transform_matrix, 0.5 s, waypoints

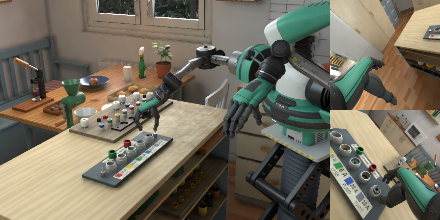R 451 -396 76, -1 0 -100, 79 -61 0, 45, tips 15 18 125, 24 76 125, 6 79 125, -10 41 62, -21 40 55. L 443 171 298, 0 0 -100, -100 0 0, 96, tips 15 12 123, 21 -106 124, 4 -106 125, -13 -107 122, -28 -104 102. Base. Camera 1106 913 747, -45 -81 -38, -87 50 -2
right matrix: 0.613 0.790 -0.006 0.451 0.790 -0.613 0.000 -0.396 -0.004 -0.005 -1.000 0.076; gripper: 0.045; thumb: 0.015 0.018 0.125; index: 0.024 0.076 0.125; middle: 0.006 0.079 0.125; ring: -0.010 0.041 0.062; little: -0.021 0.040 0.055
left matrix: 0.000 -1.000 -0.001 0.443 -1.000 0.000 0.000 0.171 0.000 0.001 -1.000 0.298; gripper: 0.096; thumb: 0.015 0.012 0.123; index: 0.021 -0.106 0.124; middle: 0.004 -0.106 0.125; ring: -0.013 -0.107 0.122; little: -0.028 -0.104 0.102
base: 0.000 0.000 0.000

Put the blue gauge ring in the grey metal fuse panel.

right matrix: 0.952 0.307 -0.003 0.417 0.307 -0.952 0.003 -0.545 -0.002 -0.004 -1.000 0.101; gripper: 0.044; middle: 0.006 0.077 0.126; ring: -0.010 0.040 0.066; little: -0.021 0.040 0.059
left matrix: 0.000 -1.000 0.000 0.443 -1.000 0.000 0.000 0.171 0.000 0.000 -1.000 0.298
